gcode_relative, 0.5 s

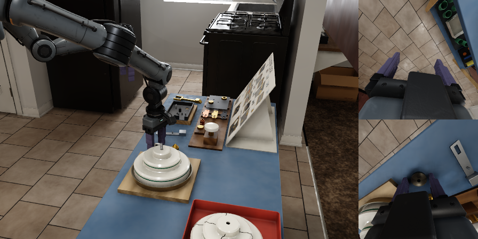R 514 -200 17, 0 0 -100, 90 43 0, 55. L 589 271 129, 0 0 -100, 0 -100 0, 94. Base. Camera 45 -1206 684, 44 78 -45, 87 -49 1

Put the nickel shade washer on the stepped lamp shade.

T1 G91 G1 X-0.2 Y-0.3 Z-2.4 A0.0 B0.0 C0.0 S14.6
